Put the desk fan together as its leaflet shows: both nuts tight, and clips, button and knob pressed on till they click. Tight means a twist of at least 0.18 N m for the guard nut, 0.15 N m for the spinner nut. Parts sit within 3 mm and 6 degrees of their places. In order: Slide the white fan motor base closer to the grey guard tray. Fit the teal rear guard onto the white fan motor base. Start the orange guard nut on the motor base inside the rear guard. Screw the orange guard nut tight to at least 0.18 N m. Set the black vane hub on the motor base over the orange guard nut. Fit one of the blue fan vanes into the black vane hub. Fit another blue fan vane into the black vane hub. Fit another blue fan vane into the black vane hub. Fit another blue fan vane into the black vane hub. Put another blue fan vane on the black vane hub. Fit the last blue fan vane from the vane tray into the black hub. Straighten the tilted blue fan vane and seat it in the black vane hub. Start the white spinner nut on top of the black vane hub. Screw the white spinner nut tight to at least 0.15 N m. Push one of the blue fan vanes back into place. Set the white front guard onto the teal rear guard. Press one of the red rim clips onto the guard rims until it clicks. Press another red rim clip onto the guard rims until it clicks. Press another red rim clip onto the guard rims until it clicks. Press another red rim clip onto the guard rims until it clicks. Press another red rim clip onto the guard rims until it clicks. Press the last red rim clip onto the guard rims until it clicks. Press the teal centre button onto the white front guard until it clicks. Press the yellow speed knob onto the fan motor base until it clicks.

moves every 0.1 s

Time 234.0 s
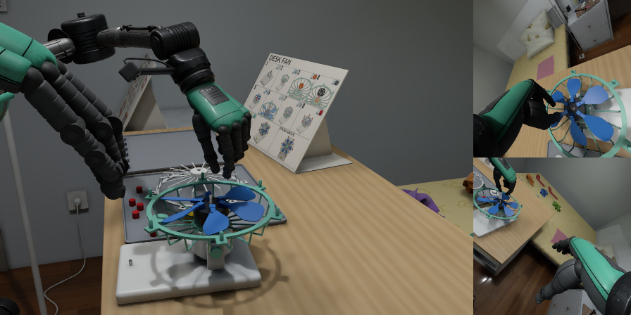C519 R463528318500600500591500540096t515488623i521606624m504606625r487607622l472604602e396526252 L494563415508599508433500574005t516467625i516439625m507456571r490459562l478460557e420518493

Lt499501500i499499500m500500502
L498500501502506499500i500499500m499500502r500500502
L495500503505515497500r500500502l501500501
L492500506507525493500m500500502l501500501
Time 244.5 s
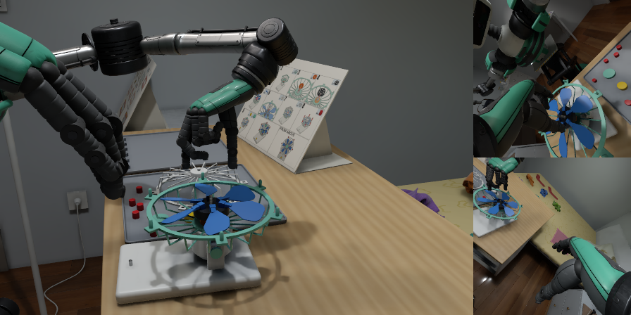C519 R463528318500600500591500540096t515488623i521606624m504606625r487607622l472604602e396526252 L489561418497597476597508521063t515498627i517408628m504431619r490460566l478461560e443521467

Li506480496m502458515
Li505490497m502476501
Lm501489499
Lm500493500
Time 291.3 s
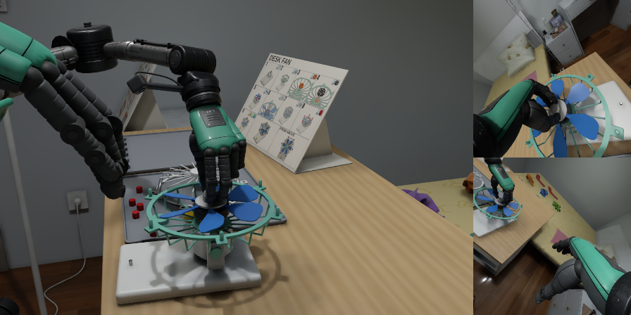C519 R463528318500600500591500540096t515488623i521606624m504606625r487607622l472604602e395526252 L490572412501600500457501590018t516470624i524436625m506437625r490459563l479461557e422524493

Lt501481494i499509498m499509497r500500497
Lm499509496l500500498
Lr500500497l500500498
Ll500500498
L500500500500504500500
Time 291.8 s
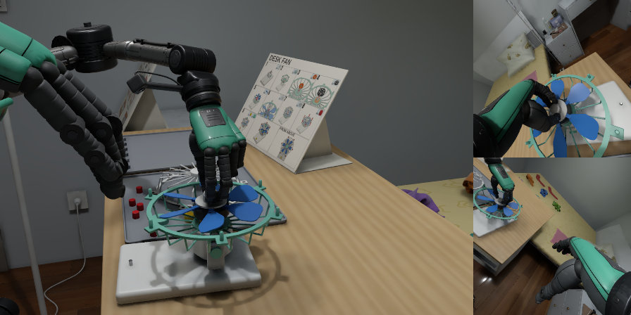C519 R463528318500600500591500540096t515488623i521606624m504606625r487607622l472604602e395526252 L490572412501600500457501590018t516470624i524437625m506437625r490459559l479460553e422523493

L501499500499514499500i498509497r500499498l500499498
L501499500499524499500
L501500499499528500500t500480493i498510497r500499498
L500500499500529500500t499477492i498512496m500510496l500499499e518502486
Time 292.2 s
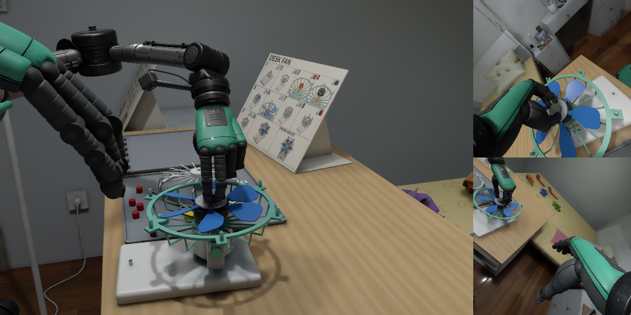C519 R463528318500600500591500540096t515488623i521606624m504606625r487607622l472604602e395526252 L490572412501600499483502599018t518470624i523436625m505438624r490459557l478459552e425526490

L499500499500530500500t498476491i498513495r499499499
L499499499500530500500t497477492i499513496m500507497
L498500499500530501500t497475490i499516495m500508497r499499499
L499499500500495500500t496473489i499517494m500508496r500499499
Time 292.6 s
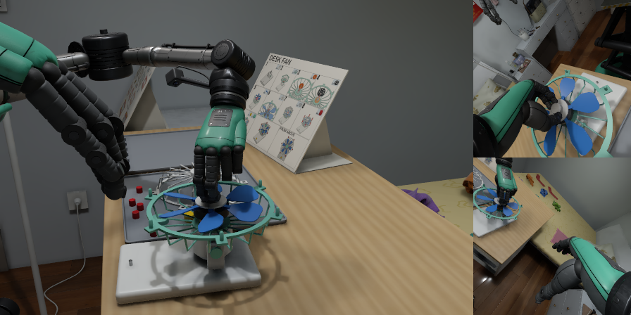C519 R463528318500600500591500540096t515488623i521606624m504606625r487607622l472604602e395526252 L491572412501600498525501597016t519469624i524435625m505440624r490458556l478458551e433527484

L499500500t496473489
hold
Lt501477491i496514495m501510495
Lt503479492
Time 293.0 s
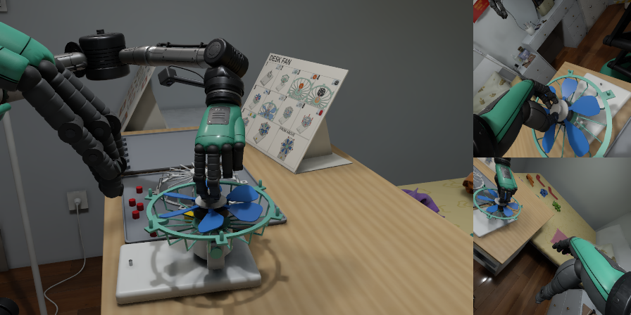C519 R462528318500600500591500540096t515488623i521606624m504606625r487607622l472604602e395526252 L491571412502600498510502599013t512466623i525437625m505439624r490457556l478458551e430527486

L500500500500500500500
L500500500
Lt503476491i498515495m500512495
Lt505482493i499510497m499510495
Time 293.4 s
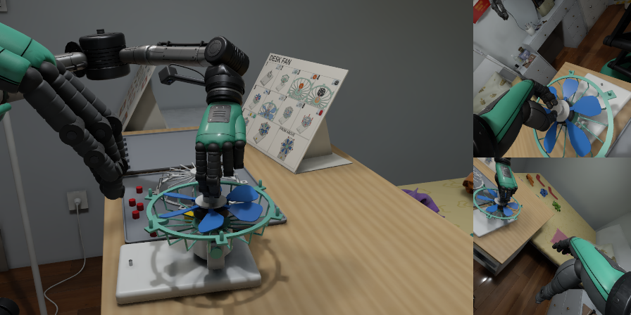C519 R463528317500600500591500540096t515488623i521606624m504606625r487607622l472604602e395526252 L491570412502600498510502599007t512462622i523440624m507440624r490457556l478458551e430527486

Lt505488496i499507498m499507497r500500501l500500501
Lt504490497i499506499m499505497
Lt504498500i500501500m500500499r500502502
Lt503509502i501492501m501491501r500502506l501502505
Lt503516502i501488501m501486502r500501505l501502507
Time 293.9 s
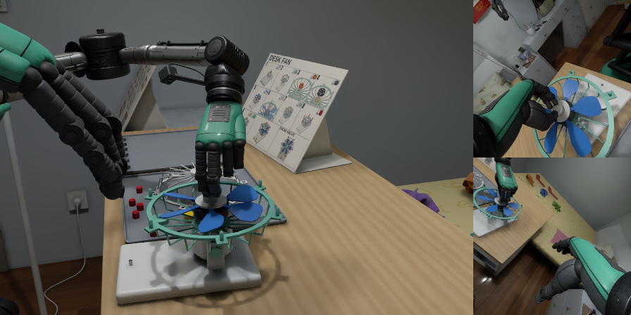C519 R462528317500600500591500540096t515488623i521606624m504606625r487607622l472604602e395526252 L491570412502600498511502599008t513463622i523439624m506440624r490459558l478459553e430527486

Lt503517502i500487501r500501504l500501504
Lt503515502i500493501r500500502l500500502
Lt500505501i500498500r500500502l500500502
Lt499500500r500500502l501501503
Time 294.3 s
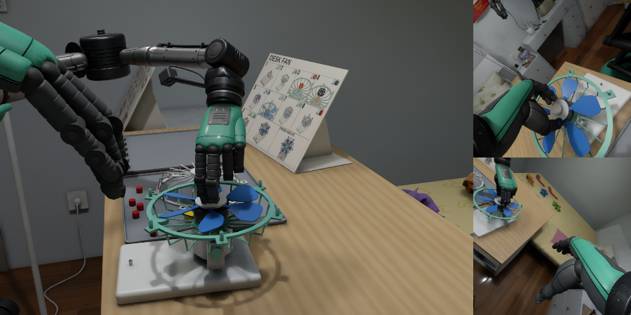C519 R463528318500600500591500540096t515488623i521606624m504606625r487607622l472604602e395526252 L491571412502600498510502599037t515480625i524428625m507428625r490459564l478461559e430527486

Lr500500502l501500501
L500500500t500498500r500500502l501500501
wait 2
L499501500501477501500t500497500i500503500m500503500
L499503500501455501500t500495499m500502500l500500499
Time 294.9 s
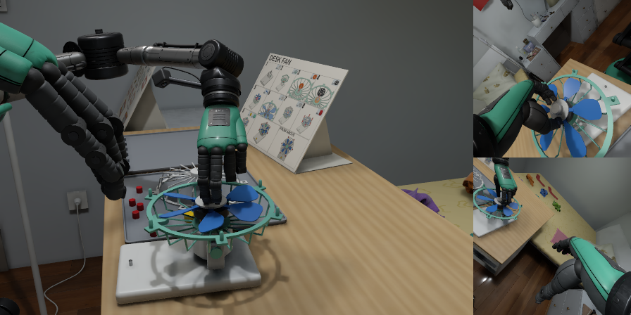C519 R463528317500600500591500540096t515488623i521606624m504606625r487607622l472604602e395526252 L491572412501600500489500599033t515477624i524429625m507430625r490459566l479461560e429527488

L498502500500447500500t500498500i500502500l500501500e473491520
L498500499500449500500t500495499i500502499m500502499
L499499499500451500500t501490498i499505499m500505499r500500498l500500498
L500500499500453500500t500499500i500501500m500501500r500501500l500500499
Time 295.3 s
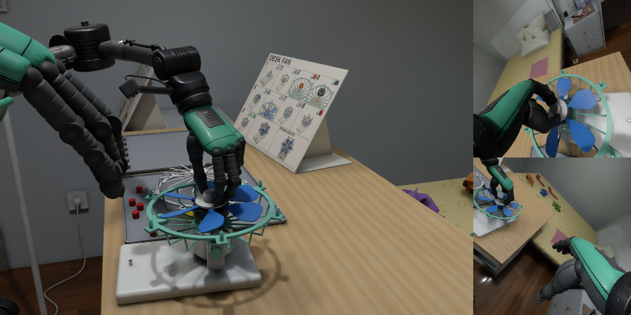C519 R463528318500600500591500540096t515488623i521606624m504606625r487607622l472604602e396526252 L490572412500600500427500568023t515472623i523433624m507433624r490459565l479461559e420523494

L499501499500452499500t500503501i500499501m500499501l500499500
L499501498500448499500t500504501r500500501l500500501
L499501499500449499500i500502500m500503500
L500502500500468499500t500501500i500504500m500505500
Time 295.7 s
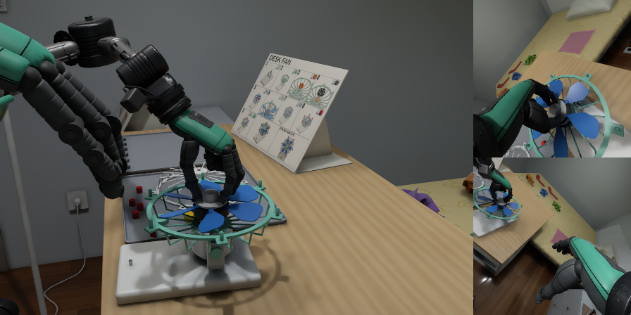C519 R462528317500600500591500540096t515488623i521606624m504606625r487607622l472604602e396526252 L489573411500600499400500507027t515475624i524433625m507433625r490460566l478461559e424520490

L501501500500488500500i500505500
L500501500i500504500m500505500
Lt500499500i500505500m500505500
Li500505500m499500500
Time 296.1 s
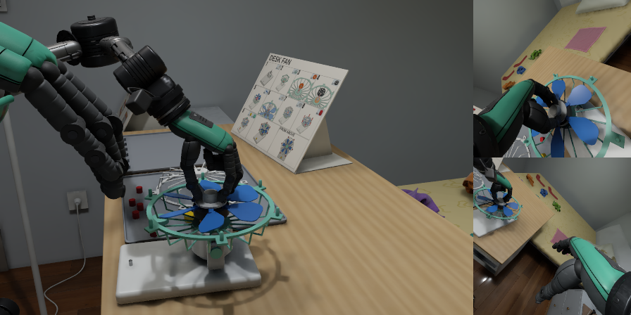C519 R463528318500600500591500540096t515488623i521606624m504606625r487607622l472604602e396526252 L490573411500600498400500502023t515475624i524438626m507437626r490460566l478461559e426520489

Lt501493499i499502499m500503499
Lt502482495i499507497m499508496r500500498l501500498
Lt503472490i498512495m499514494r500500497
Lt503471489i498514494m499515493l501500497
Li497515495m500515494r500500497
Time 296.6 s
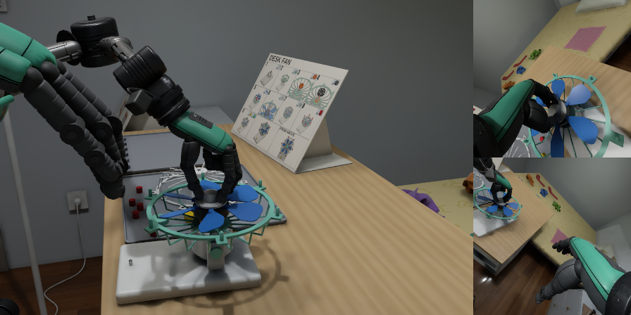C519 R463528318500600500591500540096t515488623i521606624m504606625r487607622l472604602e396526252 L490573411500600499400500502017t515471623i524439625m505438625r490460564l479461558e426520489

Lr500500497l501500497
hold
Lm499515493r500500497l500500498
Ll500500498
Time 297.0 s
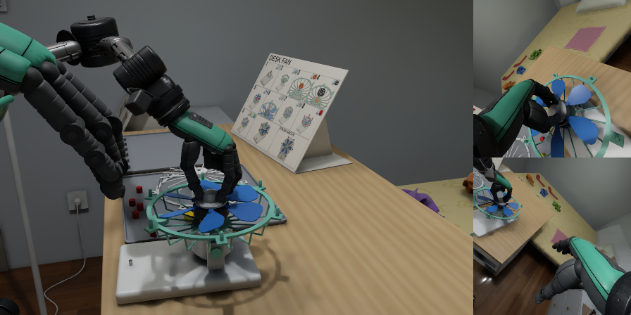C519 R463528318500600500591500540096t515488623i521606624m504606625r487607622l472604602e396526252 L490573411500600499400500502017t515471624i524440625m506438625r490460560l479461554e426520489

L499501501500501500500
L499501501500508500500r500499498l500499498
L499501501500515501500
L499501501500519501500
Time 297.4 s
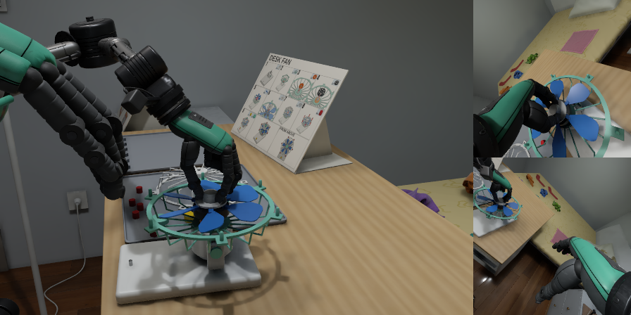C519 R463528317500600500591500540096t515488623i521606624m504606625r487607622l472604602e396526252 L490573411500600499401500513017t516471624i523439625m504439625r490459558l479460552e424521491

L499501500500520501500t501473489i498515494r499499499l500499499
L499501499500520500500
L499501499500519500500t497472489m501512494l500499499
L499500499500515501500t495472489r500499499
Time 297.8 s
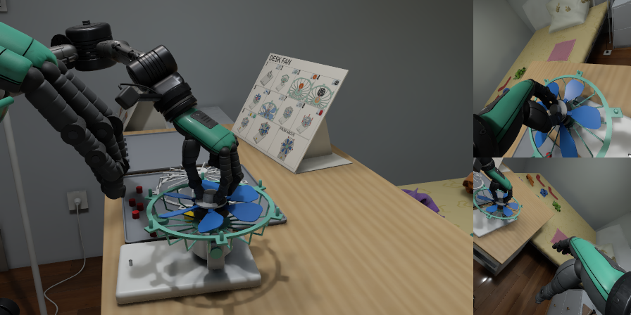C519 R463528318500600500591500540096t515488623i521606624m504606625r487607622l472604602e396526252 L490573412500600499408501539016t520471624i524439625m504440624r490459557l478459551e421523493

L499500499500510501500
L498500499500508500500t493473489r500498499
L499500500500507500500
L500499500500499500500t492473489i498514495
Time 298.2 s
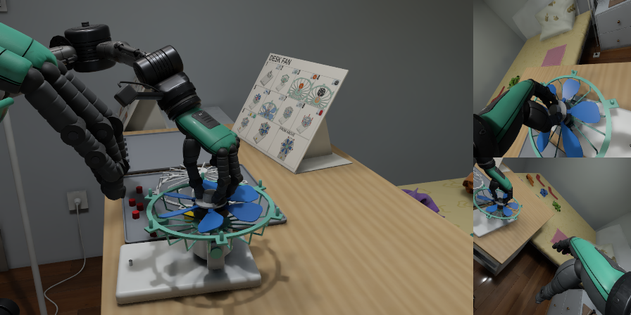C519 R463528318500600500591500540096t515488623i521606624m504606625r487607622l472604602e396526252 L490573411500600499413501549015t521470624i524440625m505440624r490457556l478459551e420523494

hold
L500499500500498500500t491473489
hold
hold
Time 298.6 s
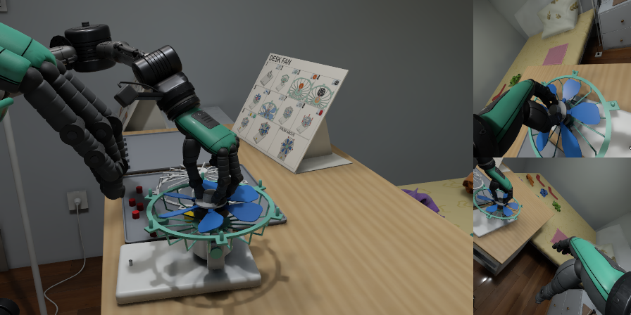C519 R463528318500600500591500540096t515488623i521606624m504606625r487607622l472604602e396526252 L490573411500600498411501546016t520470624i524440625m505440624r490457556l478459551e421523494

L500500500500505500500t490473489
L500500500500510500500
L500500501500513500500
L500500501500513500500t489473489i498513495m501513494
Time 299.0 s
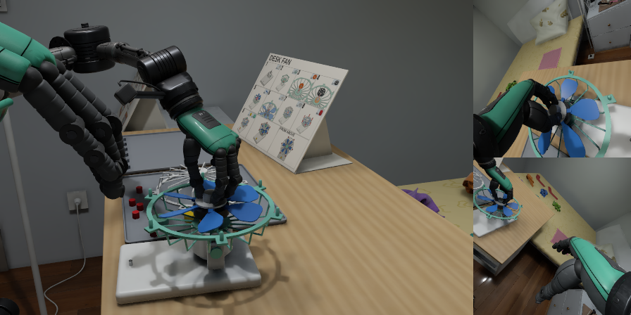C519 R463528318500600500591500540096t515488623i521606624m504606625r487607622l472604602e396526252 L490573411500600498418501557016t519470624i524440625m505440624r490457556l478459551e420524494

L500499501500513500500
L500499501500512501500
L500500500500510501500
L500500500500497499500t488472488i497512495m499513494
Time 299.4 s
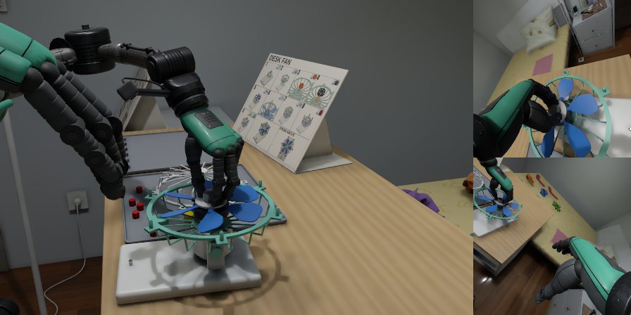C519 R463528317500600500591500540096t515488623i521606624m504606625r487607622l472604602e396526252 L490573411500600499426501567016t519471624i525440625m506440625r490457556l478459551e420525494

L500500501500493499500
L500500501
Lt489473489i498512496
hold
L500500501500500500500
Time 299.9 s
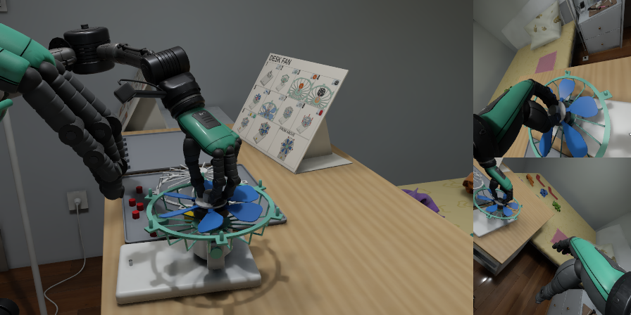C519 R462528317500600500591500540096t515488623i521606624m504606625r487607622l472604602e396526252 L489573411501600499422501562016t517471624i524441625m505439625r490457556l478459551e420525495

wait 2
Li497510497m500515493
Lt493474490i497509497
Lt495488496i499504498m500507497
Lt501500500i501500500m500501500
Lt500501500i501499500m500499500
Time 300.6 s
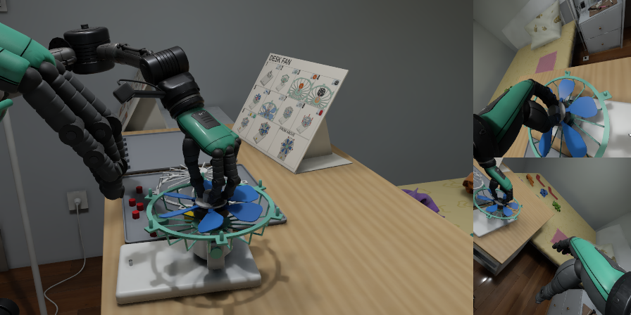C519 R462528317500600500591500540096t515488623i521606624m504606625r487607622l472604602e396526252 L489573411501600498421501562016t516471624i524441625m505438625r490457556l478459551e420525495

Lt499502500i500499500m500498500
Lt498502500i500498500m500498500
Lt498503500i500497500m500497500
Lt498506500i500492500m501494500r500500503l501502502
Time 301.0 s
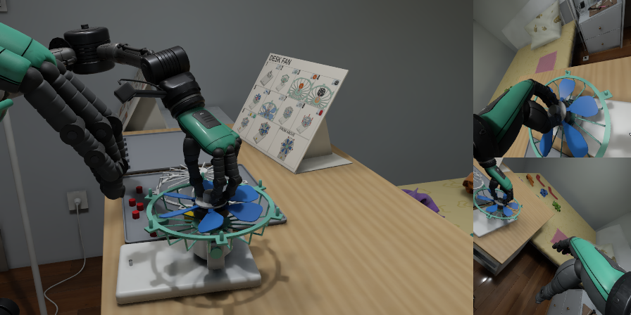C519 R463528318500600500591500540096t515488623i521606624m504606625r487607622l472604602e396526252 L490573411501600499421501562022t516474624i525438625m505435625r490457556l478459551e420525495

Lt498506500i499492500r500502506l500502505
Li499494500r500501504l500501504
Lt499500500i499497500m501497500r500502505l500499504
Lt500498500r500501504l501500504
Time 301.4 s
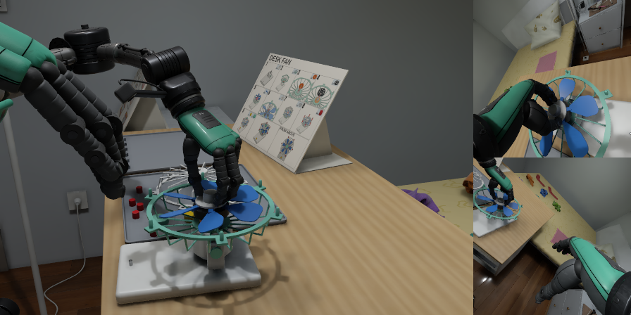C519 R463528318500600500591500540096t515488623i521606624m504606625r487607622l472604602e396526252 L490573411501600499421501562034t515479624i524430625m506431625r490458561l478460555e420525495

Lr500502503l501501504
Lr500501503
Li500501500
Lt501497500m500501500
L500494500500501500500t501492499i499503500m500503500r500499498l500499498
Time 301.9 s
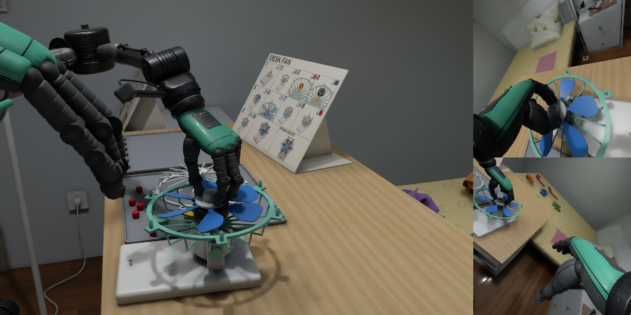C519 R463528318500600500591500540096t515488623i521606624m504606625r487607622l472604602e396526252 L490573411501600499422501562032t515477624i524430625m507430625r490460566l479461559e420525495

L501485500t501490498i499504499m500504499r500500498l501500498
L504475504496502496500t500495499i500501500m500501500r500500498
L507470510491504490500t500508501i500492501m500492501r500501500l501500500
L516477521487506485500t499520502i501484501m500484501r500500502l500500502
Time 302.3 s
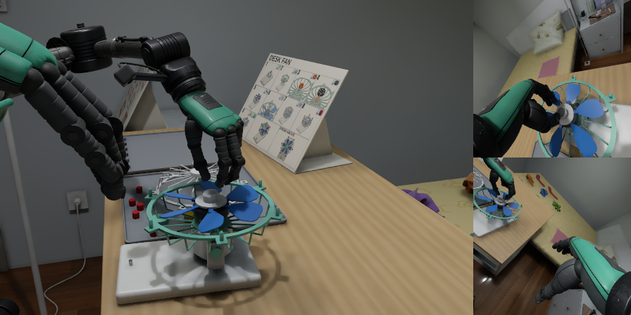C519 R463528317500600500591500540096t515488623i521606624m504606625r487607622l472604602e396526252 L491564413507599493424510564025t515471623i523431625m507431625r490460564l479461558e416524497

L528491533484508483500t500521501i500484500m500484500
L528510532484507484500
L517526521486505486500
L506531509491503491500
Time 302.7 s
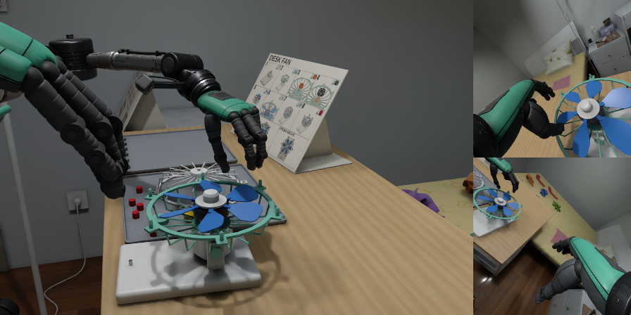C519 R463528318500600500591500540096t515488623i521606624m504606625r487607622l472604602e396526252 L501564422525593473434537566060t515491624i523415625m507415625r490460566l479461559e407531502

L501527503496501496500t500501500
L500517500
hold
hold
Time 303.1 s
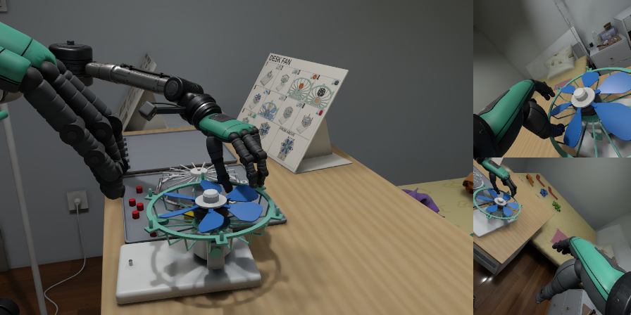C519 R463528318500600500591500540096t515488623i521606624m504606625r487607622l472604602e396526252 L502573424530590467438544565062t515492624i523415625m507415625r490460566l479461559e405534502

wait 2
L499500500
L498500500
L497500500
L496500500
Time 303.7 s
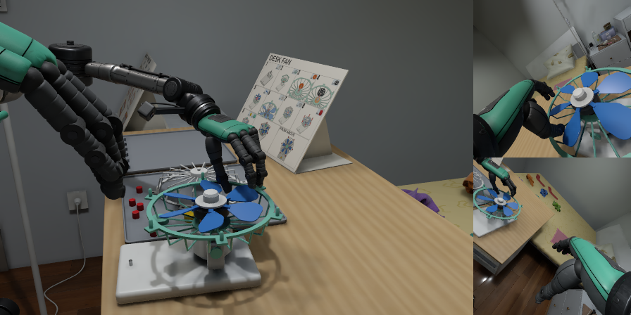C519 R463528318500600500591500540096t515488623i521606624m504606625r487607622l472604602e396526252 L502573424529590467438544565062t515492624i523415625m507415625r490460566l479461559e405534502

L496500500
L496500500500499499500
L495500500
L495500500
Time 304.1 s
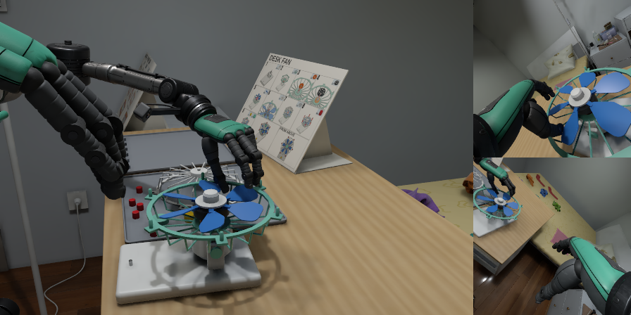C519 R463528318500600500591500540096t515488623i521606624m504606625r487607622l472604602e396526252 L500573424531589468438545564061t514491624i523415625m507415625r490460566l479461559e403534503

L495500500
L495500500
L495499500t503503500
L495499500
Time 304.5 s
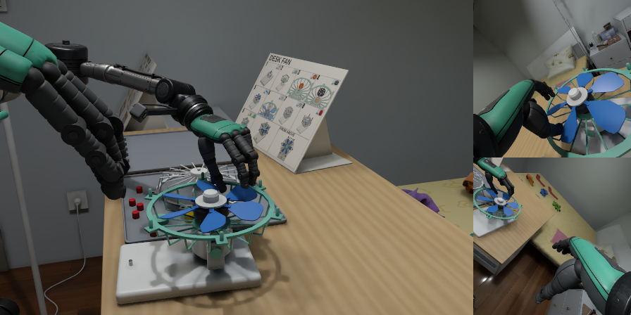C519 R463528318500600500591500540096t515488623i521606624m504606625r487607622l472604602e396526252 L499574424531589467438545564060t513490624i523415625m507415625r490460566l479461559e402534504

L495500500t505504500
L495500500
L495500500t506505501
hold
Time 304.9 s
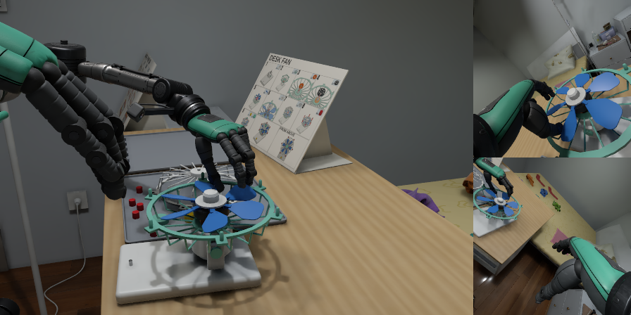C519 R463528318500600500591500540096t515488623i521606624m504606625r487607622l472604602e396526252 L498573424531589468438545564059t512489624i523415625m507415625r490460566l479461559e401534504

L496500499t507507501
Lt508507500
Lt508508500
Lt509508500
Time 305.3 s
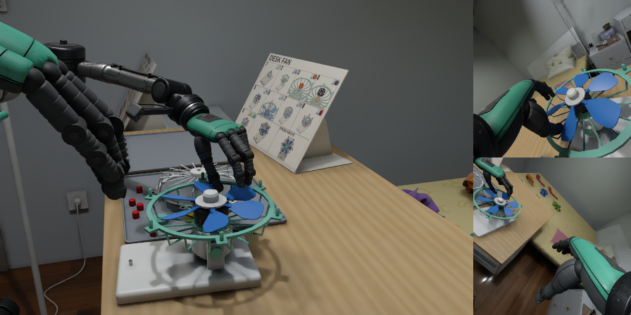C519 R463528318500600500591500540096t515488623i521606624m504606625r487607622l472604602e396526252 L497573424531589468438545564059t512489625i523415625m507415625r490460566l479461559e401534504

hold
Lt510509499
hold
Lt510509499
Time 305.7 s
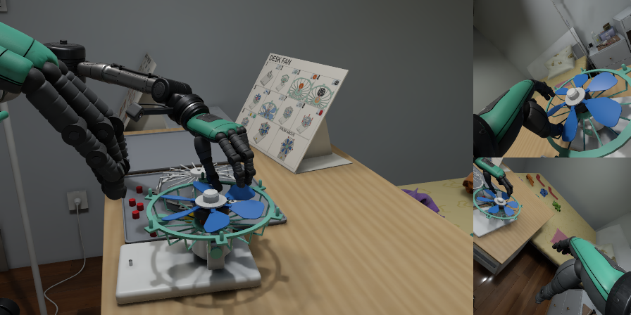C519 R463528318500600500591500540096t515488623i521606624m504606625r487607622l472604602e396526252 L497573424531589468438545565061t514491624i523415625m507415625r490460566l479461559e401534504

hold
Lt510508500
hold
hold
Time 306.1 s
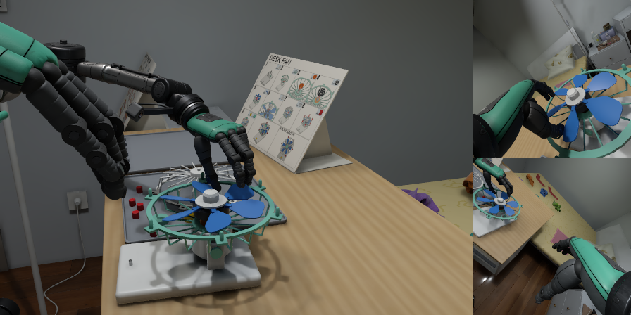C519 R463528318500600500591500540096t515488623i521606624m504606625r487607622l472604602e396526252 L497573424531589468438545565063t515493624i523415625m507415625r490460566l479461559e401534504

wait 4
Lt508505499
Lt507505500
hold
hold
L498501499t507505500
hold
hold
hold
Lt506504499
hold
hold
L501501499t506504500
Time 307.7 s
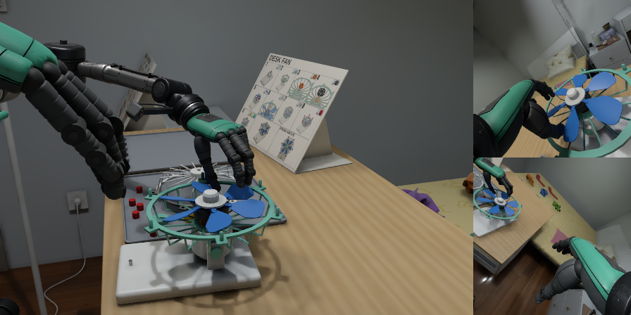C519 R463528318500600500591500540096t515488623i521606624m504606625r487607622l472604602e396526252 L497573424531589468438545565063t516492624i523415625m507415625r490460566l479461559e401534504

L504501500
L507500500
L507500500t504503500
L505500500
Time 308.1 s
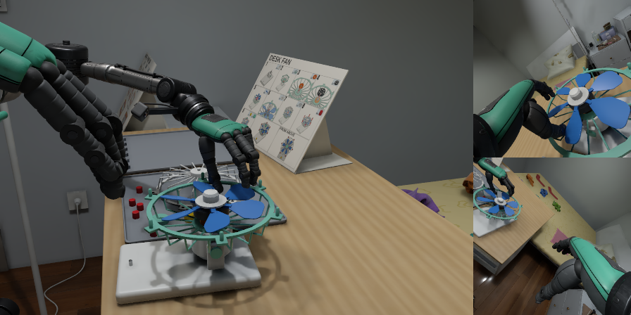C519 R463528318500600500591500540096t515488623i521606624m504606625r487607622l472604602e396526252 L499573424530590468438544565065t519495624i523415625m507415625r490460566l479461559e403534503

Lt500500501
Lt499499500
Lt498498500
L500498500t496497500
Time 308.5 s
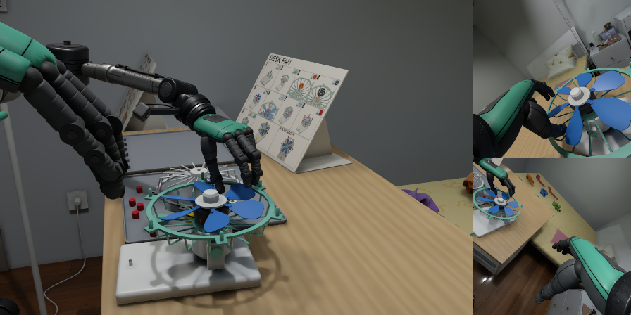C519 R463528318500600500591500540096t515488623i521606624m504606625r487607622l472604602e396526252 L500574424530590467438545564064t519494624i523415625m507415625r490460566l479461559e403534503

L500488500e500495500
L499478502501501500500t497498500e498492501
L497472510503507502500
L494475520505514505500
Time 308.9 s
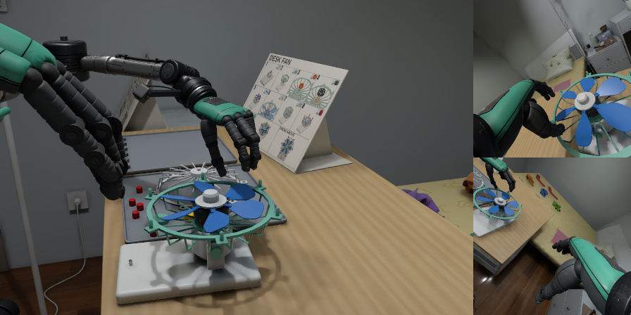C519 R463528317500600500591500540096t515488623i521606624m504606625r487607622l472604602e396526252 L500566426529590468439543567062t515492624i523415625m507415625r490460566l479461559e403532503

L489490536507520506500
L484508549508523506500
L482517556509523505500
L481519557509523504500t500497500i500503500m500503500
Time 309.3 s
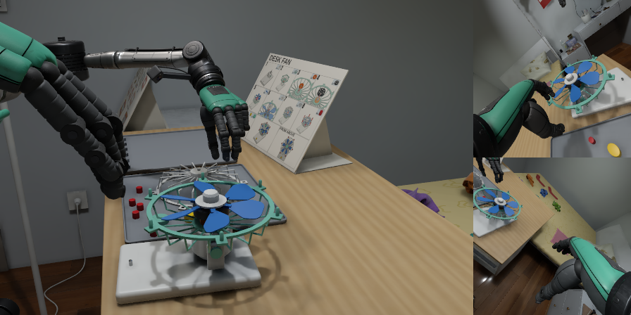C519 R463528318500600500591500540096t515488623i521606624m504606625r487607622l472604602e396526252 L494567444513595473460530586062t515492624i523415625m507415625r490460566l479461559e402532504

L480520557510523504500i500502500m500501500
L480520557510523504500t500486499i500507500m500506499r500500498l500500499
L480520557511523503500t500497500i500503500m500503500r500500501l500500501e510499497
L480520557511523502500t500491499i500506500m500505500r500500499l500500499e509498497
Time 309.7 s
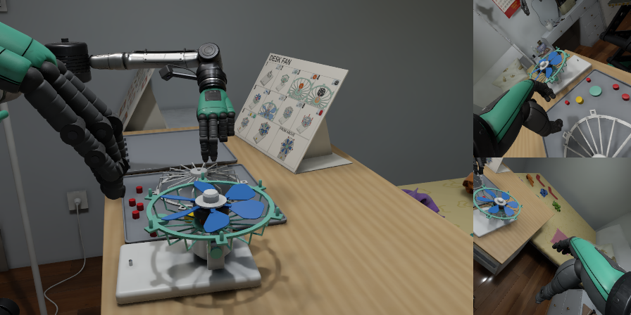C519 R463528318500600500591500540096t515488623i521606624m504606625r487607622l472604602e396526252 L486575468503599484489516598048t515483624i523420625m507419624r490460565l479461559e403533503

L480519555511522501500t500504500i500499500m500500501r500500501l500500501e508499497
L481519551510521501500i500499500e506501497
L485515541508517500500
L490511528506512500500
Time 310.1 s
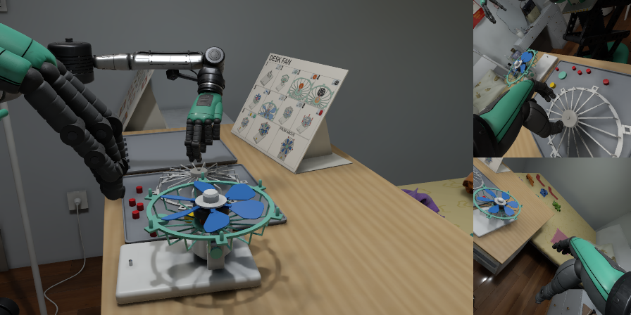C519 R463528318500600500591500540096t515488623i521606624m504606625r487607622l472604602e395526252 L478583490501600497519503598052t515486624i523420625m507420625r490460566l479461560e406532502

L495506515504506500500
L498502505
hold
hold
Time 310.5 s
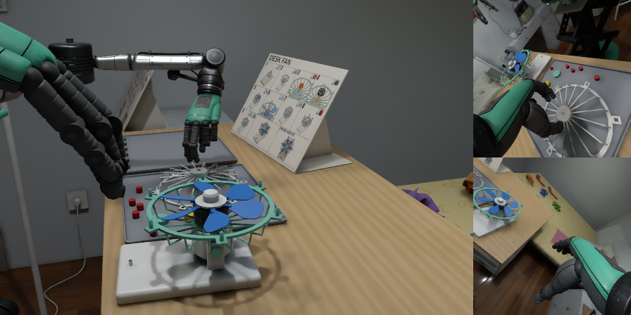C519 R463528318500600500591500540096t515488623i521606624m504606625r487607622l472604602e395526252 L477584493501600500522500597052t515487624i523420625m507420625r490460566l479461560e406533502

L499508500501500501500
L499515501
L500518501
L500516500
